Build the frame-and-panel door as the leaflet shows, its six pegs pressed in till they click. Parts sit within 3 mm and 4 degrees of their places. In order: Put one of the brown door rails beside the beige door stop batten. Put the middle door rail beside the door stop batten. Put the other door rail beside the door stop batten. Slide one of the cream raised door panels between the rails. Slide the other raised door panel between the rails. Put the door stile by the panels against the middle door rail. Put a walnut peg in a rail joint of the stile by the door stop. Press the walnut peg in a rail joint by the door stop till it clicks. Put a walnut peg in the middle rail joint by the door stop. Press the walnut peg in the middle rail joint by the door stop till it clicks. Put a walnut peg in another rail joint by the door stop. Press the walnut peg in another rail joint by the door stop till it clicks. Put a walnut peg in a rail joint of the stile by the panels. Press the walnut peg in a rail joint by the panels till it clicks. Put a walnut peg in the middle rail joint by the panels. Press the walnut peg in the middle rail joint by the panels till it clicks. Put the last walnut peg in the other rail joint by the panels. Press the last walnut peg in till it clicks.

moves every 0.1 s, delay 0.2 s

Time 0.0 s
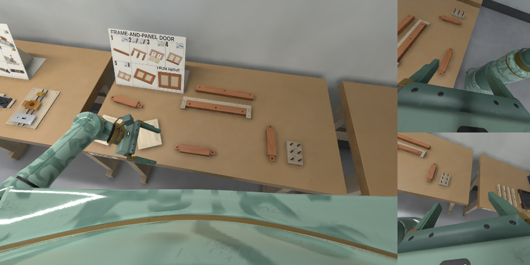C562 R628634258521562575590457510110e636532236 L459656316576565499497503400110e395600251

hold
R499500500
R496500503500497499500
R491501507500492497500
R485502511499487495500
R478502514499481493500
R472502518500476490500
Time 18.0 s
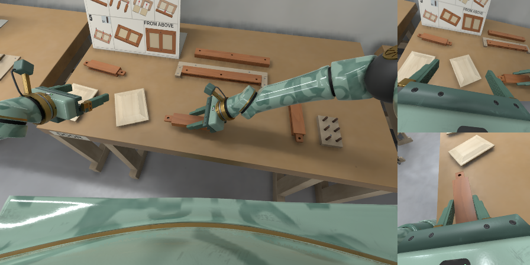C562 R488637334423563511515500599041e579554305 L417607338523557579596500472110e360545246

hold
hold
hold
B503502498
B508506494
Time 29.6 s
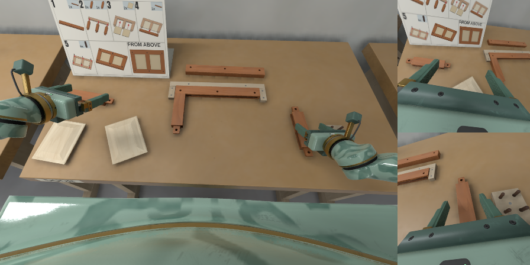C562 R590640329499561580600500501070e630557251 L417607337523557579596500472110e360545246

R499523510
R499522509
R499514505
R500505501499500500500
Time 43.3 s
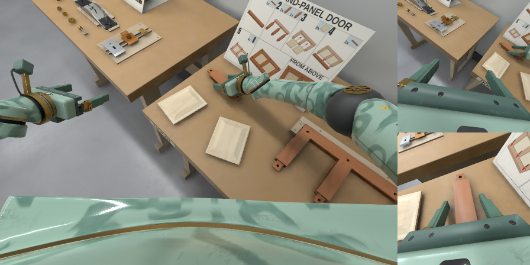C562 R520650389453559566581500558070e570575299 L417607337523557579596500472110e360545246

R500499500500500500460
R500499500500500501490
R500499500500500501490
R501500499500500500490
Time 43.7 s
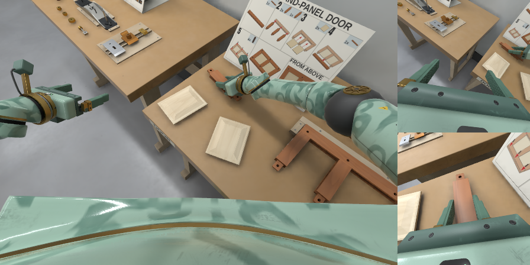C562 R520650389453559566581500558041e570575299 L417607337523557579596500472110e360545246

R500500499
hold
hold
hold
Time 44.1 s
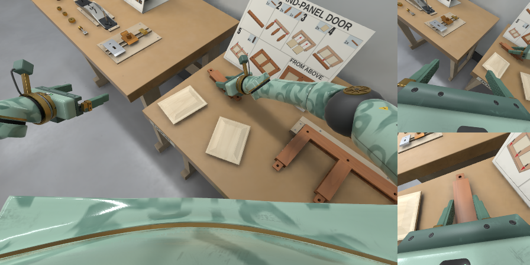C562 R520650389453559566581500558042e570575299 L417607337523557579596500472110e360545246

hold
R500484500
R500470500
R501463500
R501466499
R501478500
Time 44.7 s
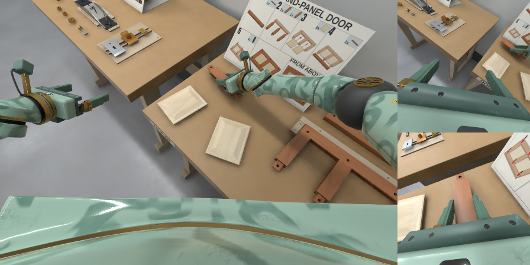C562 R520642389453559566582500558042e576565302 L417607337523557579596500472110e360545246

R500491500
hold
hold
B499500499
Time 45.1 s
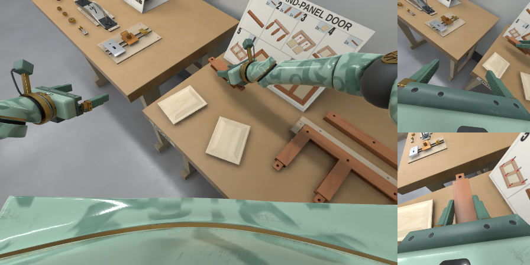C562 R520635389453559566581500558042e578559304 L417607337523557579596500472110e360545246

B495501492
B488504480
B478507465
B470510451
